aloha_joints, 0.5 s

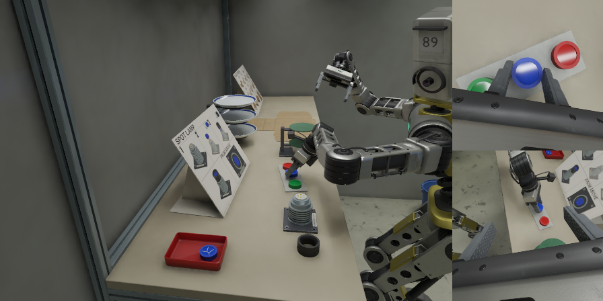R joints 77 39 -29 103 114 -90 138, 400 -89 291, 3 84 -54, 92 19 35, 110. L joints 92 47 -93 119 -119 74 68, 484 143 33, 53 -8 -85, -15 -99 0, 47. Torso joints 339. Base. Camera 163 1233 602, 45 -80 -39, -88 -47 -5
[1.612, 0.826, -1.628, 2.082, -2.077, 1.294, 1.187, 0.42, 1.337, 0.675, -0.509, 1.801, 1.995, -1.564, 2.413, 1.00, 0.339, 0.000, 0.000, 0.000]

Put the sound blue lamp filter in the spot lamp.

[1.770, 1.058, -1.572, 2.193, -1.877, 1.374, 1.074, 0.33, 1.343, 0.673, -0.510, 1.797, 1.997, -1.566, 2.416, 1.00, 0.337, 0.000, 0.000, 0.000]
